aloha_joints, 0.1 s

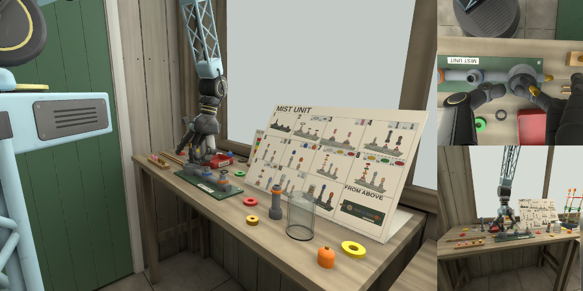R joints 22 45 4 114 4 36 -74, 562 -150 61, -20 16 -97, 62 79 0, 14, tips 0 -20 157, 30 120 161, 0 17 160, -30 118 162. Torso joints 545. Camera -216 -460 312, 93 28 -23, 28 -96 -1
[0.387, 0.786, 0.063, 1.983, 0.067, 0.623, -1.299, 0.09, 0.000, -0.020, 0.157, 0.030, 0.120, 0.161, 0.000, 0.017, 0.160, -0.030, 0.118, 0.162, 0.545]

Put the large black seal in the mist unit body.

[0.387, 0.786, 0.063, 1.984, 0.067, 0.623, -1.299, 0.09, 0.000, -0.020, 0.157, 0.030, 0.124, 0.157, 0.000, 0.018, 0.160, -0.030, 0.124, 0.157, 0.545]
